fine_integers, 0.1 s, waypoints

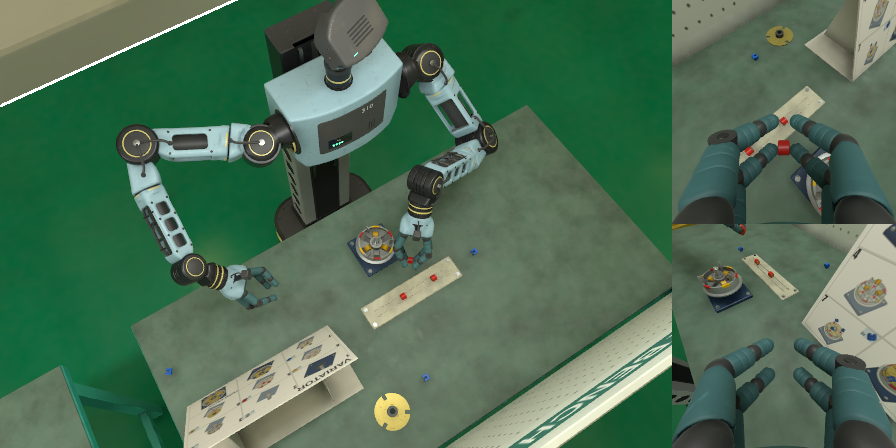R 333 -387 139, 44 62 -65, 82 -58 0, 20, tips 19 -18 132, 19 18 131, -19 18 131, -19 -18 131. L 457 -35 158, 48 -42 -77, -67 -74 -2, 10, tips 18 14 131, 19 -13 131, -19 -14 132, -19 14 132. Base. Camera 760 -418 1463, -35 19 -92, 52 85 -2
33294,-38665,13918,-22605,-11682,-10504,2014,1857,-1811,13157,1857,1823,13139,-1857,1836,13112,-1857,-1826,13144,45687,-3535,15767,25685,-10065,9401,1028,1844,1352,13104,1857,-1296,13082,-1857,-1442,13159,-1857,1445,13163,0,0,0

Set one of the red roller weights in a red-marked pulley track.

33215,-38769,13910,-22550,-11804,-10442,1988,1857,-1818,13154,1857,1835,13134,-1857,1847,13107,-1857,-1838,13138,41321,-5314,20141,21325,-16552,6813,1099,1845,1364,13109,1857,-1374,13161,-1857,-1335,13124,-1857,1334,13132,-10,-5,2
